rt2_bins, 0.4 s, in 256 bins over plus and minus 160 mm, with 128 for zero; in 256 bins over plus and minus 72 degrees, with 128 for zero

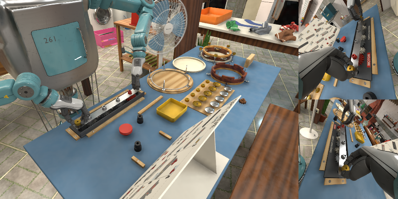R 341 -122 59, -1 0 -100, 51 86 0, 18, tips 15 29 124, 24 62 125, 7 63 125. L 344 217 59, 0 0 -100, -63 77 0, 18, tips 15 -30 124, 24 -63 126, 6 -64 125. Base. Camera 883 -347 560, -50 62 -60, 77 63 1

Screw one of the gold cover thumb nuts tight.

0 128 128 128 128 128 128 246 128 128 128 128 128 128 128 128 128 128 128 128 128 128 128 247 128 128 128 128 128 128 128 128 128 128 128 128
